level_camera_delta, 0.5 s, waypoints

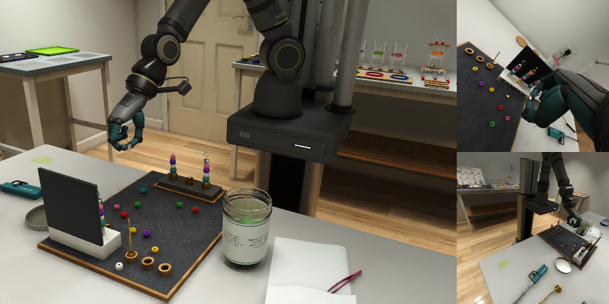R -190 302 688, -3 100 -4, -58 -5 -81, 3, tips 14 27 90, 15 48 92, 5 37 57. Base. Camera 1201, 2 40 92, 100 -4 0

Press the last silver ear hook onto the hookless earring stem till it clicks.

R502498503500500500498t500502499i500499500m500500500 B418515500
